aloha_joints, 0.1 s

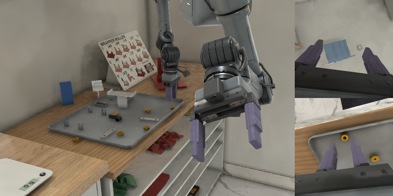R joints 41 77 -121 129 -15 -48 143, 92 -320 913, 0 0 -100, 58 82 0, 35. L joints -20 0 66 134 0 -70 -10, 161 703 1209, 19 82 -54, -77 47 44, 94. Torso joints 625. Base. Camera 331 1212 1499, -8 -93 -35, -99 10 -4
[-0.345, -0.002, 1.156, 2.340, -0.001, -1.224, -0.173, 1.00, 0.708, 1.351, -2.108, 2.251, -0.264, -0.830, 2.498, 0.37, 0.625, 0.000, 0.000, 0.000]

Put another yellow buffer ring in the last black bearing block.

[-0.343, -0.003, 1.157, 2.340, -0.004, -1.225, -0.174, 1.00, 0.704, 1.340, -2.103, 2.246, -0.267, -0.828, 2.514, 0.37, 0.625, 0.000, 0.000, 0.000]
